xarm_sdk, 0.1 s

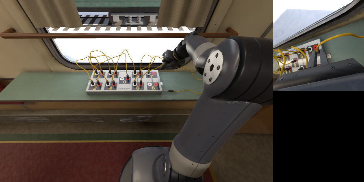R 557 -8 109, 39 34 -86, 4 -93 -35, 13. Base. Head 0 50. Camera 18 153 521, 65 0 -76, 0 -100 0
arm.set_servo_cartesian([557.3, -7.7, 108.6, -157.5, -21.9, -6.6])
arm.set_gripper_position(98)
base.move(0.0, 0.0, 0.0)
head.move(0.0, 49.6)

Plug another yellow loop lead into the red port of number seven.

arm.set_servo_cartesian([561.4, 4.9, 110.1, -162.8, -27.3, 2.0])
arm.set_gripper_position(0)
base.move(0.0, 0.2, 0.0)
